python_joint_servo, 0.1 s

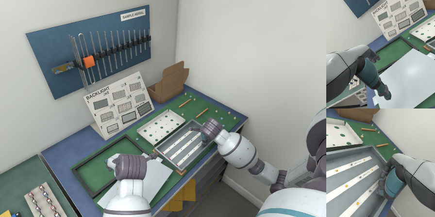R joints 13 12 -11 122 -25 -110 65, 519 -282 867, 0 1 -100, 43 -90 -1, 2, tips 24 41 133, 27 72 136, 9 56 79. L joints 32 43 -22 127 30 -90 39, 592 241 1011, 0 -1 -100, -100 0 0, 119, tips 21 14 152, 30 -130 154, 6 -130 154. Torso joints 551. Base. Camera 162 448 1783, 52 -54 -65, -71 -70 1
right.servo_j([0.224, 0.203, -0.190, 2.125, -0.443, -1.920, 1.138])
right.gripper.move(0.002)
right.move_thumb(0.024, 0.041, 0.133)
right.move_index(0.027, 0.072, 0.136)
right.move_middle(0.009, 0.056, 0.079)
left.servo_j([0.555, 0.756, -0.392, 2.212, 0.530, -1.575, 0.687])
left.gripper.move(0.119)
left.move_thumb(0.021, 0.014, 0.152)
left.move_index(0.030, -0.130, 0.154)
left.move_middle(0.006, -0.130, 0.154)
torso.move(0.551)
base.move(0.000, 0.000, 0.000)

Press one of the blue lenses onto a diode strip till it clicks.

right.servo_j([0.221, 0.204, -0.188, 2.125, -0.441, -1.917, 1.138])
right.gripper.move(0.000)
right.move_thumb(0.024, 0.045, 0.132)
right.move_index(0.027, 0.068, 0.134)
left.move_thumb(0.021, 0.013, 0.152)
